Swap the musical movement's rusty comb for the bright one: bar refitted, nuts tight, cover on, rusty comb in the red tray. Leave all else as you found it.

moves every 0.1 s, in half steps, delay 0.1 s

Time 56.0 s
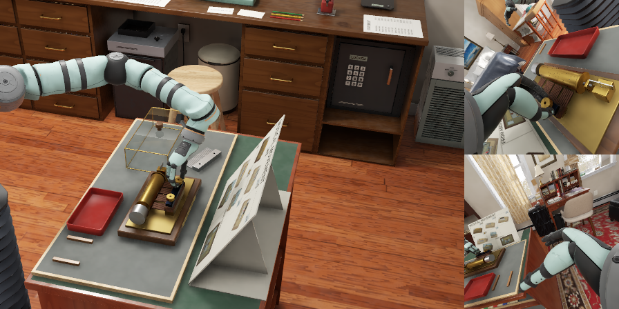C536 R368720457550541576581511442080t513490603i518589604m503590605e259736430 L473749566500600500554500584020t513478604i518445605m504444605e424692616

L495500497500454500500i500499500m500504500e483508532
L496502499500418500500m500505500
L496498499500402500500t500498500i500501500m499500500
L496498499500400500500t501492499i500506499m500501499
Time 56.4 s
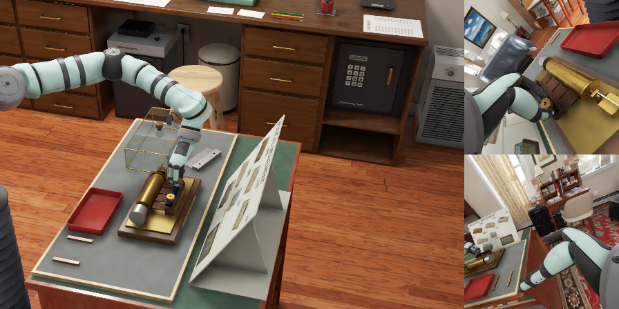C536 R368720457550541576581511442080t513490603i518589604m503590605e259736430 L473749565500600500523500597020t513480604i518445606m504448605e419690623

L495500497501402498500t501486497i499510498m500504498
L494502494500404500500t501484495i499511496m501506497
L494502494500410500500
L493502496500418500500t502485495i499511496m500508497
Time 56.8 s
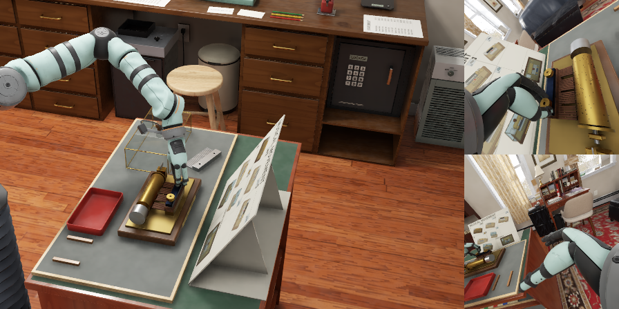C536 R368720457550541576581511442080t513490603i518589604m503590605e259736430 L472749565500600501451499587016t512476604i518448605m503447605e412679631

L495500497500418500500
L497500498500412500500
L497500498499404497500t502486496
L497500498499402497500
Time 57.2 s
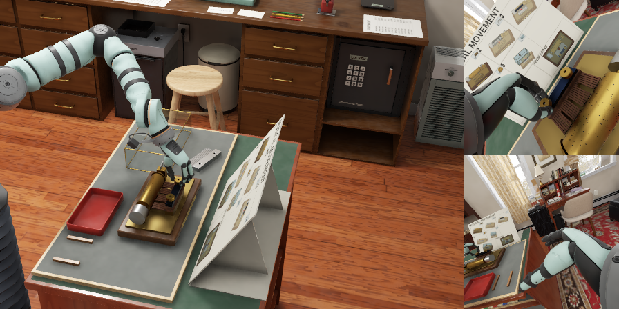C536 R368720457550541576581511442080t513490603i518589604m503590605e259736430 L473749565499600500408499539015t513475604i517447605m503447605e412678630

L497500498500400500500
L497500498502398501500e539530449
Re527502489 L495500497503398499500
L494500498503398499500e536522440
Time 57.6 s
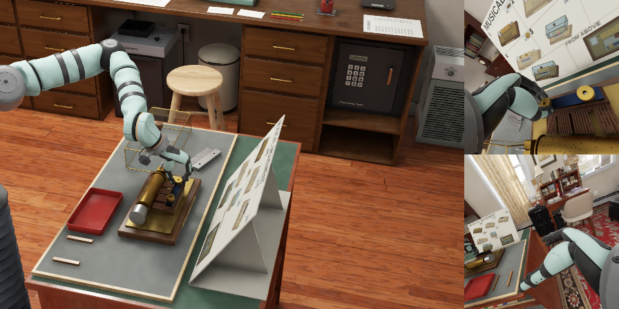C536 R368720457550541576581511442080t513490603i518589604m503590605e259736430 L473749565500600499406499465015t513476604i517448605m503448605e420685621

L495500497502408501500e529502442
L493500496502440501500e517474456
L489504491502468501500e511444459
L490504493502476501500e506424456
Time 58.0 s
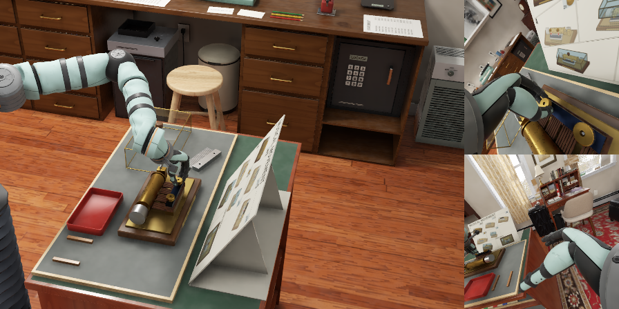C536 R368720457550541576581511442080t513490603i518589604m503590605e259736430 L473749565500600499445500417015t513476604i517448605m503448605e427685608

Re527498489 L492502497500476500500e499422451
L495500497500474500500t500487496i500514495e496432449
L497498498500476500500e497454455
L497498498500476500500e497470462
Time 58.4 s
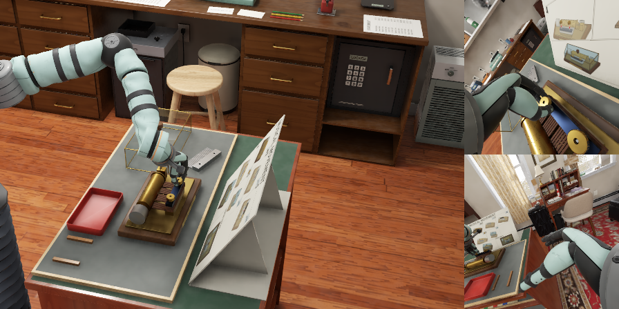C536 R368720457550541576581511442080t513490603i518589604m503590605e259736430 L473749565500600500460500408015t514474604i518446606m503447605e428667595

L494500498500476500500e498480463
L494498498500478500500e497484469
L497498498498484499500
hold
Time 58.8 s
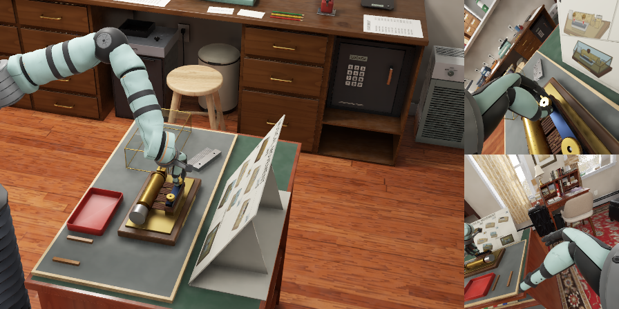C536 R368720457550541576581511442080t513490603i518589604m503590605e259736430 L473749565500600500476500403015t513475604i519447605m503448605e426659584

hold
hold
L495498497501502498500t501488497i498510497m501506498
L495498497501510498500t500495499i499504499m500503499e504514527
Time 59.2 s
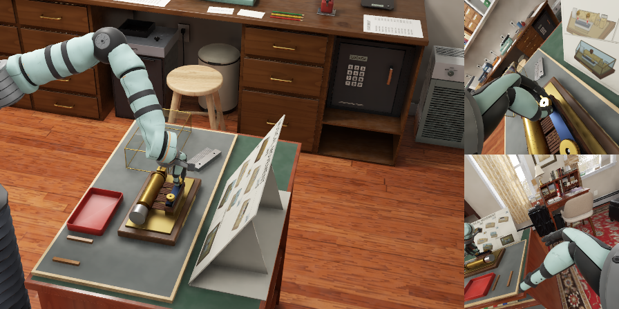C536 R368720457550541576581511442080t513490603i518589604m503590605e259736430 L473749565500600500478500402015t513475604i519448605m503448605e426659583

L492498497500550500500t500501500i500499500m500499500e502532583
L494496498499592502500e493544628
L497494498500610500500t499502500i501500500m500498500e479542635
L497496498499614497500t499503500i500499500m500498500
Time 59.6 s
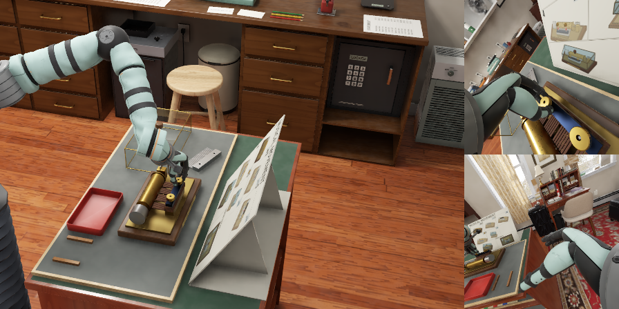C536 R368720457550541576581511442080t513490603i518589604m503590605e259736430 L473749565499600500444500417018t513476604i519445606m503446606e426663596

L495498497498614499500t500504500i500497500m500496500
L494498498500616500500t500504500
L496500499500616500500t500502500m500497500
L494500498498612499500i499498499m500498499
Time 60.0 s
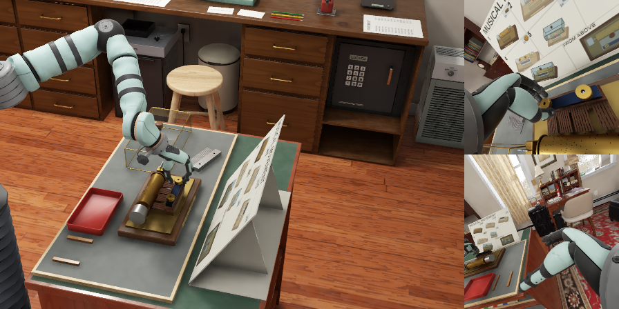C536 R368720457550541576581511442080t513490603i518589604m503590605e259736430 L473748565499600501401499489025t513480604i519443606m503442606e418668618

L493500500497596501500m501499499
L492500497497580501500i499499500
L492500494497570501500
L493500496498568499500
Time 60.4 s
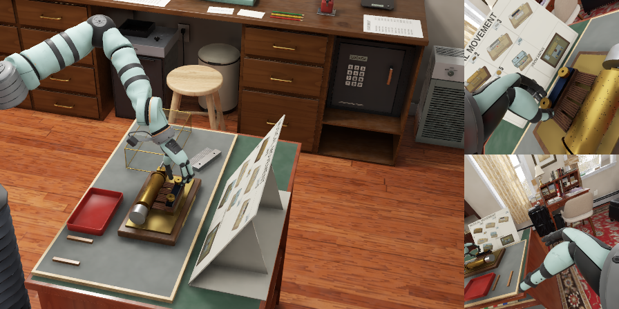C536 R368720457550541576581511442080t513490603i518589604m503590605e259736430 L472748565499600501415498553027t513480604i518441605m503441605e412669628

L497498498498568499500e507518500
L498498496498568499500
L495500497498572499500e521532487
L495500497498580499500
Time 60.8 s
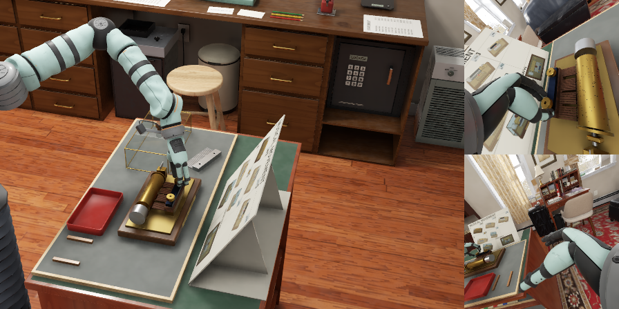C536 R368720457550541576581511442080t513490603i518589604m503590605e259736430 L473748566500600501458499591027t513480604i518441605m504441605e413671627

L494500494500586500500e537548467
L497500493500594500500e543576457
L495504497502600501500
L493508503502578501500
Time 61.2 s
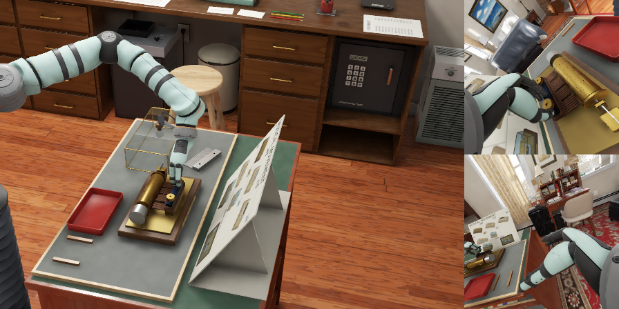C536 R368720457550541576581511442080t513490603i518589604m503590605e259737429 L473748565501600500523500597027t513481604i518441605m504441605e420681621

L495506504502536501500
L494502501
hold
hold
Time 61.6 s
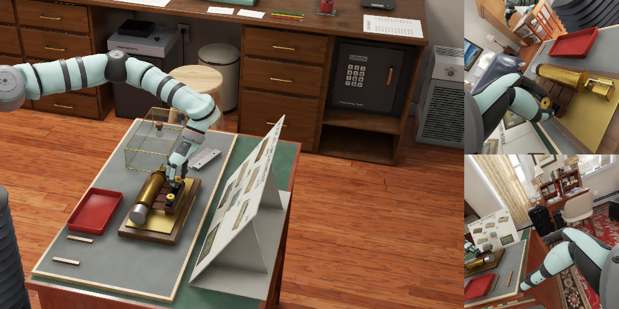C536 R368720457550541576581511442080t513490603i518589604m503590605e259736430 L473749566500600499555501583027t513481604i518441605m504441605e424690615

hold
Lt500498500i500503500m500502500e503524495
Lt500495500i500505500m500504500
L496502499500498500500i500505500m500504500
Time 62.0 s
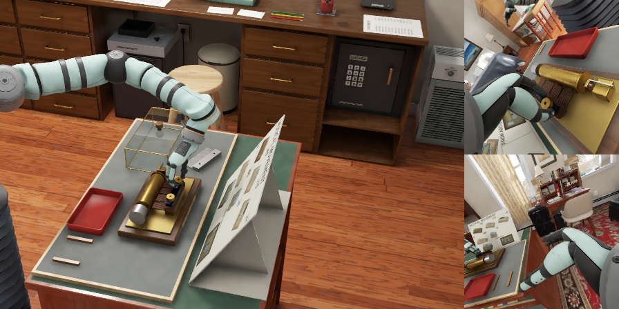C536 R368720457550541576581511442080t513490603i518589604m503590605e259736430 L473749565500600500555500584027t513480604i518441605m504441605e424691615

L494500498500496500500t500496500i500505500m500504500
Lt500501500i500506500m500504500e501520498
L495500497501492498500i500502500m500504500
L497500498500456500500i500500499m500505500
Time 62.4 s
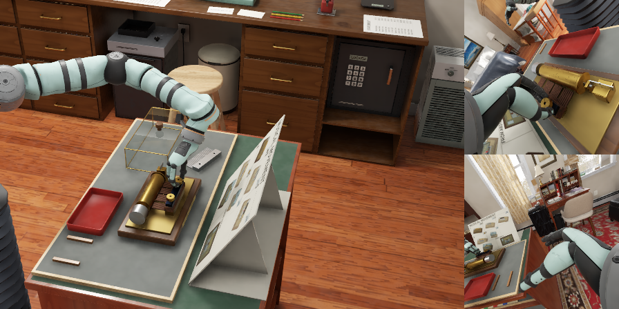C536 R368720457550541576581511442080t513490603i518589604m503590605e259736430 L473749566500600500553500584019t512478605i518446606m504446605e423692616

L496500499500418500500m500505500
L496500499500402500500t500498500i500503499m500499500
L496498499500398500500t501492499i499507499m500501499
L497500498500400500500t501486497i499511498m500504498
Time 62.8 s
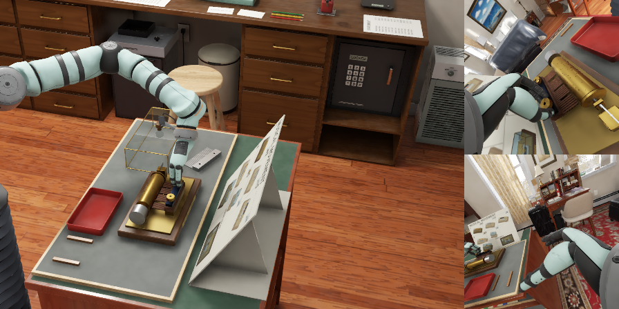C536 R368720457550541576581511442080t513490603i518589604m503590605e259736430 L473749565500600500505500600019t512479605i518447605m504448606e417686626

L495502497500404500500t502483495i499512496m500506497
L493502496500410500500t502485495m500507497
L493502496500418500500i499513495
L495502497500418500500
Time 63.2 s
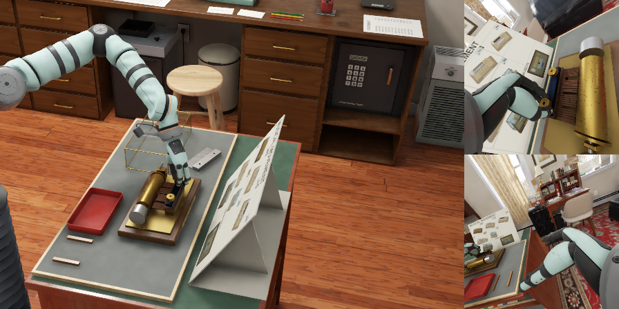C536 R368720457550541576581511442080t513490603i518589604m503590605e259736430 L472749565499600501437499578015t512476604i518448606m503447605e411677631

L497500498500412500500
L497500498501404498500
L497500498501400498500
L496500499501398498500
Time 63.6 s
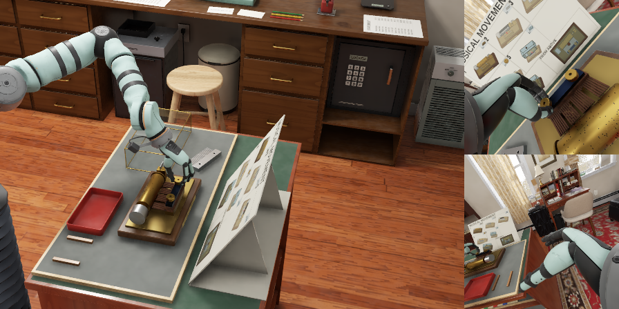C536 R368720457550541576581511442080t513490603i518589604m503590605e259736430 L473749565499600500402499522015t513476604i518448605m503448605e414679629

L496500499501398498500
L494500498500398500500
L494500498502398501500t500486496m501505498e536520440
L493500496503408502500e530502441
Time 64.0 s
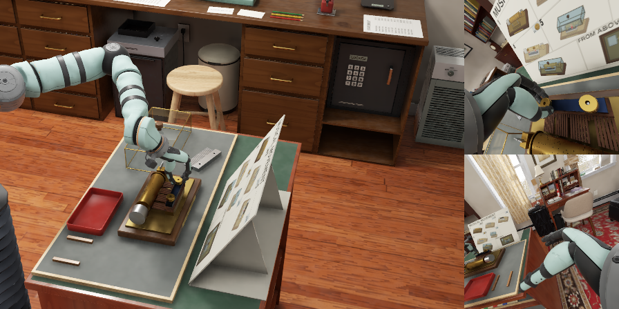C536 R368720457550541576581511442080t513490603i518589604m503590605e259736430 L473749565500600498415499448015t514476604i518448605m503448605e422687618

L493500496503440499500e518476455
L491504492502468501500e510444461
L490502493501476503500e506424456
Re527498489 L491502496500476500500e500422450
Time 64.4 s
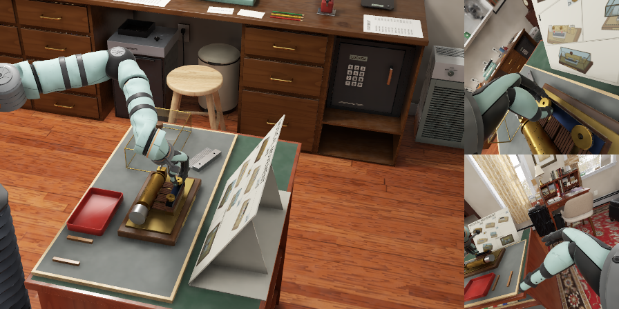C536 R368720457550541576581511442080t513490603i518589604m503590605e259736430 L473749565500600500448500414015t512475604i518448605m504447605e428680605

L492502497500476500500e496432449
L494498498500476500500e496452456
L494498498500478500500e498470460
L494500498500476500500e498480463
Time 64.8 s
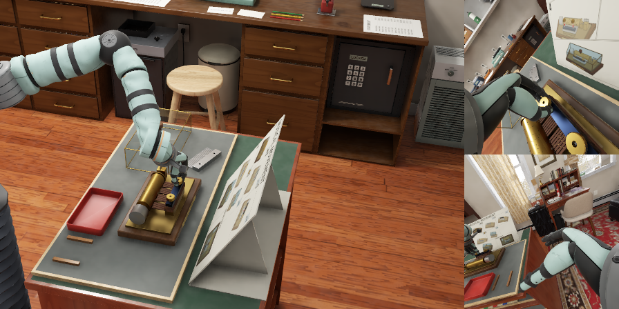C536 R368720457550541576581511442080t513490603i518589604m503590605e259737430 L473749565500600500464500407015t513475604i518447606m504447605e427664592

L494500498500478500500e498488470
L495498497500484500500
hold
hold
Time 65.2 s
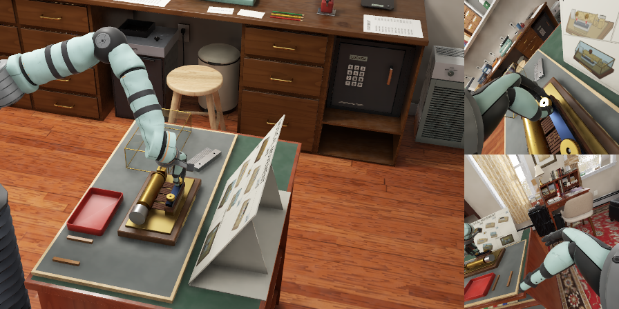C536 R368720457550541576581511442080t513490603i518589604m503590605e259736430 L473749565500600500477500403015t513475604i518447606m504447605e426659583

L494498498501500498500t500489497i499512496m500505498
L494498498500510500500t500496499i500505499m500502499
L492498497500550500500t500501500i500499500m500499500e502532583
L493496496500594500500i500499500e494546631
